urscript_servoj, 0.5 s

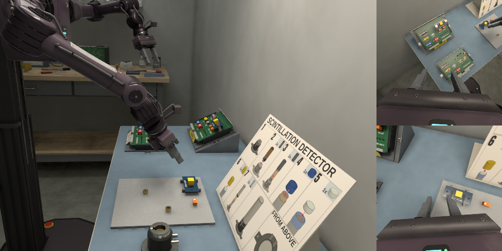R joints 61 71 -95 93 -24 -7 -99, 539 -349 895, 50 20 -84, 39 -92 1, 37. L joints 95 75 -86 126 -67 0 -78, 469 209 1139, 38 -33 -87, -65 -76 0, 60. Torso joints 844. Base. Camera 439 -1280 1321, 14 94 -32, 99 -13 4
servoj([1.0652, 1.2405, -1.6613, 1.6207, -0.4233, -0.1274, -1.7294]) # right
rq_move(170) # right
servoj([1.6498, 1.3159, -1.4991, 2.2056, -1.1621, 0.0004, -1.3684]) # left
rq_move(117) # left
set_torso([0.844])
set_base([0.000, 0.000, 0.0000])

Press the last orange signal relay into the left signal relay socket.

servoj([1.0152, 1.2119, -1.6074, 1.3354, -0.4056, -0.0708, -1.5857]) # right
set_base([0.000, 0.000, 0.0001])
